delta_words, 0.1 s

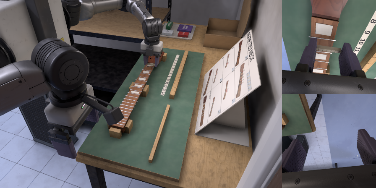R -139 364 325, 0 100 0, -29 0 -96, 94. L 45 542 933, 0 100 0, 95 0 -31, 42. Base. Camera 638, -1 62 78, 100 1 0

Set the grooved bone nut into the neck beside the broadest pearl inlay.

R right 0 tipaway 0 L right 2 down 6 away 40 tipaway 0 close 11 B500500500
